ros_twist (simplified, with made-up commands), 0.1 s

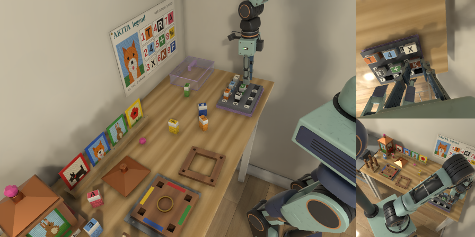R 476 -64 68, -9 -4 -99, 49 -87 -1, 31. Base. Camera -118 617 642, 65 -35 -68, -53 -85 -6

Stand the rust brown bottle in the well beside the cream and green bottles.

twist: {linear: {x: 0.000, y: 0.000, z: 0.000}, angular: {x: 0.00, y: 0.00, z: 0.00}}
gripper: {position: 0.044}
cmd_vel: {linear: {x: 0.000, y: 0.000}, angular: {z: 0.00}}
